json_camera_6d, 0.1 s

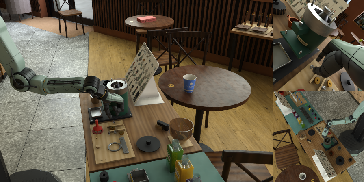R -124 127 1446, 1 88 48, 80 -30 52, 12, tips 19 34 149, 21 78 150, 8 53 90, -13 48 80. Base. Camera 1680, -1 -87 -49
{"arm": {"position": [-0.124, 0.127, 1.446], "rotation": [-0.601, -0.382, 0.702, 0.799, -0.296, 0.523], "gripper": 0.012, "thumb": [0.019, 0.034, 0.149], "index": [0.021, 0.078, 0.150], "middle": [0.008, 0.053, 0.090], "ring": [-0.013, 0.048, 0.080]}, "base": [0.000, 0.000, 0.000]}

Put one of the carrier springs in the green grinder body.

{"arm": {"position": [-0.124, 0.130, 1.448], "rotation": [-0.600, -0.382, 0.703, 0.800, -0.295, 0.523], "gripper": 0.011, "thumb": [0.019, 0.035, 0.149], "index": [0.021, 0.078, 0.150], "middle": [0.007, 0.053, 0.089], "ring": [-0.013, 0.048, 0.080]}, "base": [0.000, 0.000, 0.000]}
